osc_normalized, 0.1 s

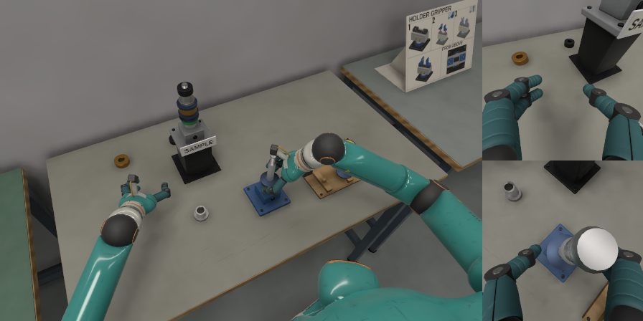R 506 5 106, 36 39 -85, 83 -54 10, 64, tips 0 -41 146, 12 39 147, -12 40 146. L 571 340 92, 82 -22 -53, -26 -97 0, 61, tips 0 40 146, 12 -39 147, -12 -38 147. Base. Camera 41 234 824, 60 -18 -78, -26 -97 3

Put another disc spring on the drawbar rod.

[-0.047, -0.072, 0.023, 0.000, 0.000, 0.000, -0.08, 0.000, -0.011, 0.000, 0.000, 0.008, 0.000, 0.000, 0.008, 0.000, 0.000, 0.000, 0.000, 0.000, 0.000, 0.000, 0.02, 0.000, 0.000, 0.000, 0.000, 0.000, 0.000, 0.000, 0.000, 0.000, 0.000, 0.000, 0.000]
